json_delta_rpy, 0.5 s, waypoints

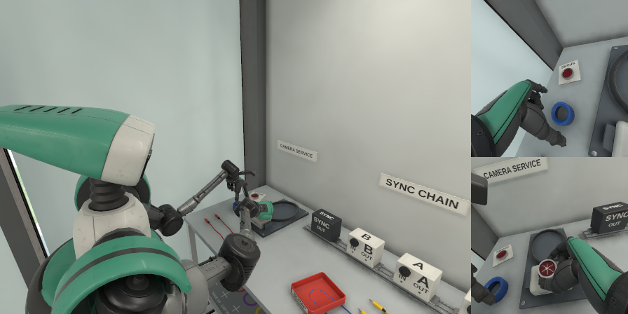R 577 307 76, 18 71 -68, 97 -25 0, 26, tips 15 16 125, 15 69 125, 7 45 63, -10 42 56, -22 42 51. L 548 471 75, 0 0 -100, -54 -84 0, 72, tips 15 12 123, 15 -106 124, 6 -43 75, -10 -40 66, -21 -39 59. Base. Camera 66 -549 714, 40 85 -36, 90 -44 -4

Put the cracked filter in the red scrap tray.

{"right": {"position": {"x": -3.3, "y": -43.0, "z": 39.4}, "rotation": {"roll": -2.5, "pitch": 1.3, "yaw": -3.5}, "grip": 0.11, "thumb": {"thumb_x": 1.1, "thumb_y": 14.6, "thumb_z": -2.1}, "index": {"index_x": 1.3, "index_y": -12.6, "index_z": -2.9}, "middle": {"middle_x": 0.0, "middle_y": 0.1, "middle_z": 0.0}, "ring": {"ring_x": -0.1, "ring_y": 0.2, "ring_z": -0.3}, "little": {"little_x": 0.7, "little_y": -0.9, "little_z": 0.7}}, "left": {"position": {"x": 18.0, "y": 8.7, "z": 18.9}, "rotation": {"roll": -4.1, "pitch": -9.7, "yaw": 6.2}, "grip": 0.58, "thumb": {"thumb_x": 0.0, "thumb_y": -11.0, "thumb_z": 2.0}, "index": {"index_x": 0.0, "index_y": 10.0, "index_z": 2.0}, "middle": {"middle_x": -0.1, "middle_y": 0.4, "middle_z": -0.5}, "ring": {"ring_x": -0.1, "ring_y": 0.0, "ring_z": -0.8}, "little": {"little_x": -0.5, "little_y": 0.0, "little_z": 0.2}}, "base": {"forward": 0.1, "left": 0.0, "turn_left": 0.0}}
